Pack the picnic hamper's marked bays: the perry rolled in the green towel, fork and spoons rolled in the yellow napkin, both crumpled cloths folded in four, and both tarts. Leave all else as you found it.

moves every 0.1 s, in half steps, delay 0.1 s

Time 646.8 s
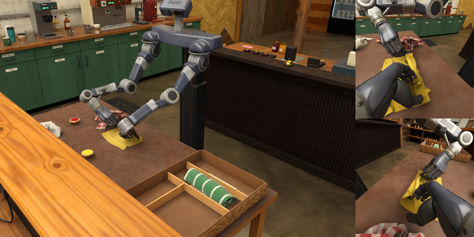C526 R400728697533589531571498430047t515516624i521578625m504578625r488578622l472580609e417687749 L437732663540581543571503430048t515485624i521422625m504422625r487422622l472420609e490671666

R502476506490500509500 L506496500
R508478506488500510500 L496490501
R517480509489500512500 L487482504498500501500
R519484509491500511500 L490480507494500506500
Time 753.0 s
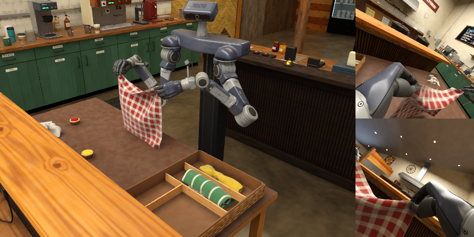C526 R416649696476553419485415449000t515543622i520557625m504554625r487550622l473552610e471705736 L476648637428537559563500577000t515459625i519445627m504451626r487453622l472451609e591679625

hold
hold
hold
hold
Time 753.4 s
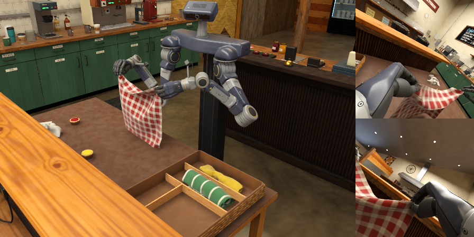C526 R416649696476553419485415449000t515543622i520557625m504554625r487550622l473552610e471705736 L476647637428537559563500577000t515459625i519445627m504451626r487453622l472451609e591679625

hold
hold
hold
hold
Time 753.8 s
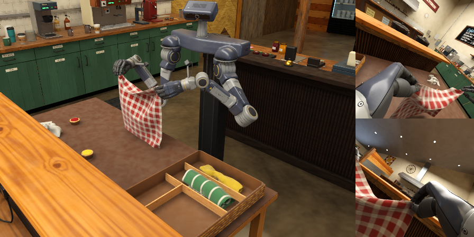C526 R416649696476553419485415449000t515543622i520557625m504554625r487550622l473552610e471705736 L476648637428537559563500577000t515459625i519445627m504451626r487453622l472451609e591679625

hold
R500490508 L505490503
R500482515 L511480503
R499478517 L514476504
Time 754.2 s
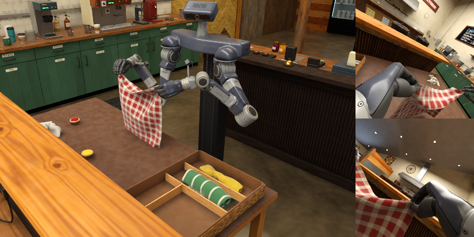C526 R416648697476553419485415449000t515543622i520557625m504554625r487550622l473552610e470705735 L476646637428537559563500577000t515459625i519445627m504451626r487453622l472451609e591679625

R499480517 L511476503
R499480517 L511478503
R499478517 L513478502
R499478517 L513478502e510480491
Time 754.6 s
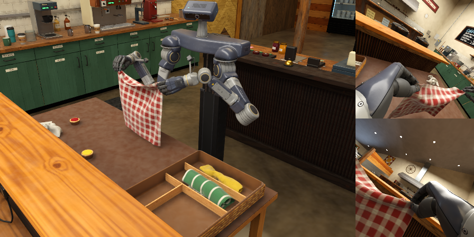C526 R415643700476553419485415449000t515543622i520557625m504554625r487550622l473552610e463702733 L479641637428537559563500577000t515459625i519445627m504451626r487453622l472451609e591676623

R500480515 L511480503
R501488510 L507486504
hold
hold
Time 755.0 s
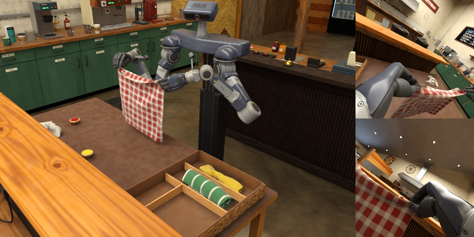C526 R415640702476553419485415449000t515543622i520557625m504554625r487550622l473552610e458700732 L481638638428537559563500577000t515459625i519445627m504451626r487453622l472451609e593672621

hold
hold
hold
hold
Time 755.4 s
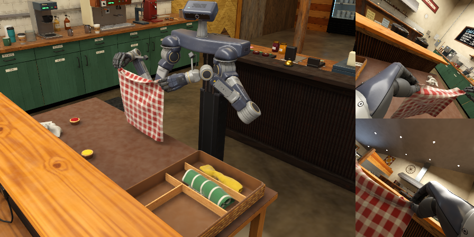C526 R415640702476553419485415449000t515543622i520557625m504554625r487550622l473552610e458700732 L480638638428537559563500577000t515459625i519445627m504451626r487453622l472451609e593672621

hold
hold
hold
hold
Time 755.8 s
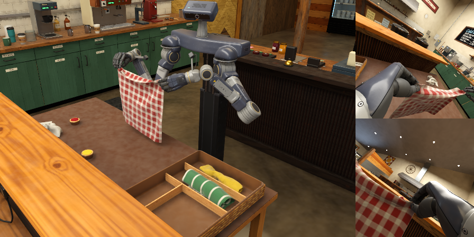C526 R415640702476553419485415449000t515543622i520557625m504554625r487550622l473552610e458700732 L480638638428537559563500577000t515459625i519445627m504451626r487453622l472451609e593672621

hold
hold
hold
hold
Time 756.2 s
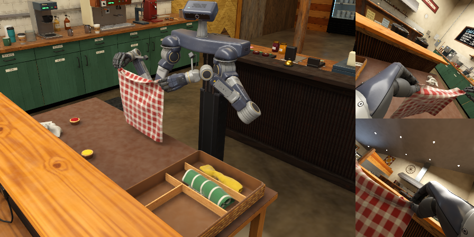C526 R415640702476553419485415449000t515543622i520557625m504554625r487550622l473552610e458700732 L480638638428537559563500577000t515459625i519445627m504451626r487453622l472451609e593672621

hold
hold
hold
hold
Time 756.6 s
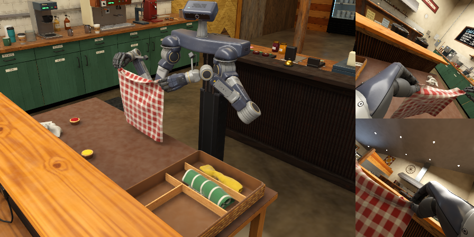C526 R415640702476553419485415449000t515543622i520557625m504554625r487550622l473552610e458700732 L480638638428537559563500577000t515459625i519445627m504451626r487453622l472451609e593672621

hold
R497518497 L497510497
R492540494 L494522494
R491546492 L493526492
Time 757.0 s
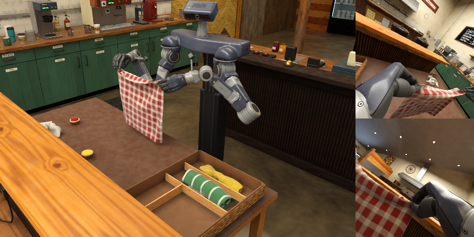C526 R414643702476553419485415449000t515543622i520557625m504554625r487550622l473552610e460701733 L480640637428537559563500577000t515459625i519445627m504451626r487453622l472451609e593673622

R491544492 L491526490
R488540487500502500500 L486528488494502500500
R482534481 L482530482488506502500
R479532479502502499500 L479530479487506504500
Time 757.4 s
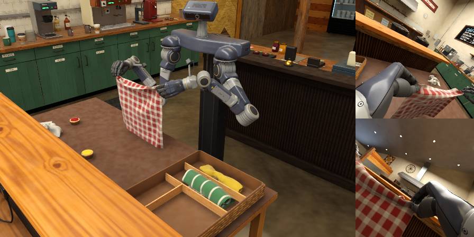C526 R412653699476553419485415449000t515543622i520557625m504554625r487550622l473552610e470705736 L477646634429539559565502576000t515459625i519445627m504451626r487453622l472451609e592677625

R479532479504502499500 L477530480486506502500
R479530479 L479530479486506502500
R479530479502502499500 L479530479486506502500e494506502
R479532479 L479528479484506503500e491502498
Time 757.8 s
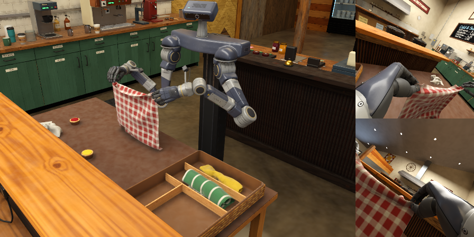C526 R406660693476555420484417447000t515543622i520557625m504554625r487550622l473552610e474706737 L472653629431543558568512572000t515459625i519445627m504451626r487453622l472451609e589680626

R479530479504502499500 L478528477480508504500e487504498
R477530478504504499500 L477530478478510504500e485506498
R476530476504504499500 L477530478478510504500e484504496
R478530477504502499500 L477528478478510504500
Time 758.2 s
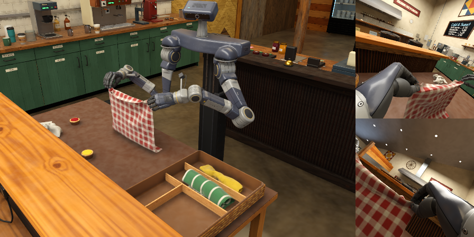C526 R401668688474557422482418446000t515543622i520557625m504554625r487550622l473552610e476706737 L466661623434550556573524565000t515459625i518445627m504451626r487453622l472451609e587681626

R477530480504502499500 L477528478478510504500
R477530478504504499500 L479528479476508505500
R478530477 L479530479476508505500
R478528477502502499500 L477530478478510504500
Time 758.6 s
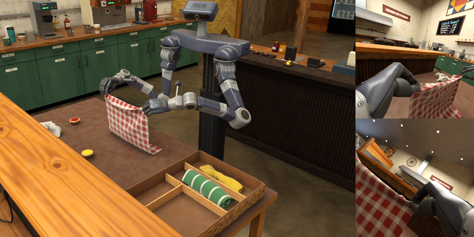C526 R396675682474560424480420444000t515543622i520557625m504554625r487550622l473552610e476706736 L461668618436557551576537554000t515459625i518445627m504451626r487453622l472451609e582682625

R477528478504502499500m500493497 L477530478478510504500
R477530478504504499500 L477528480478510504500
R478530477504504499500 L477528480478510504500
R478530477504502499500i500483494 L479528479478510504500
